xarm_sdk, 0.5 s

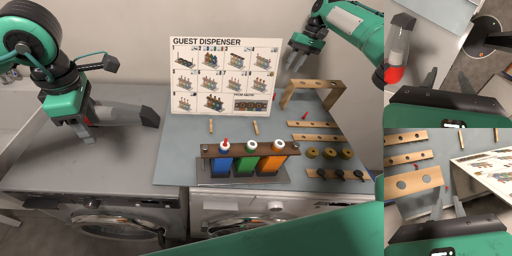R 705 -548 168, -12 27 -96, 31 92 22, 28. L 443 158 251, 0 0 -100, -100 -3 0, 54. Base. Camera 133 -16 568, 64 -13 -76, -20 -98 0
right.set_servo_cartesian([705.1, -547.5, 168.3, 166.9, -11.1, 164.2])
right.set_gripper_position(215)
left.set_servo_cartesian([443.3, 158.1, 251.2, 180.0, 0.2, -88.5])
left.set_gripper_position(417)
base.move(0.0, 0.0, 0.0)

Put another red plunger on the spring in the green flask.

right.set_servo_cartesian([704.9, -546.9, 85.6, 167.0, -10.7, 164.3])
left.set_servo_cartesian([442.8, 158.0, 251.3, 180.0, 0.2, -88.5])
